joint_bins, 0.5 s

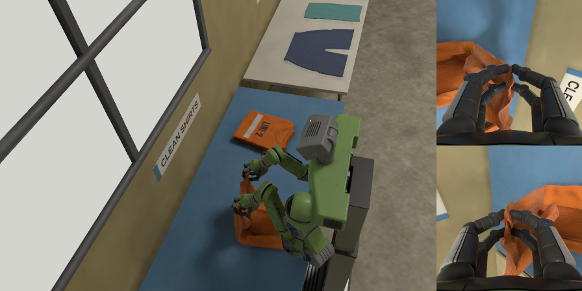R joints -23 -51 80 113 120 133 -37, 418 -109 1123, 61 5 -79, -79 -5 -61, 0, tips 19 -9 144, 18 7 143, -18 8 144, -18 -8 145. L joints -31 -35 67 120 83 163 -56, 404 108 1136, 61 5 -79, 79 6 61, 1, tips 18 9 144, 18 -7 143, -18 -9 143, -18 8 144. Torso joints 756. Base. Camera -10 936 2710, 31 -57 -76, -94 -33 -13

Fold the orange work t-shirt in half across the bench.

135 145 128 110 134 124 127 0 128 128 128 128 128 128 128 128 128 128 128 128 138 151 116 119 141 122 126 0 128 128 128 128 128 128 128 128 128 128 128 128 128 111 127 129
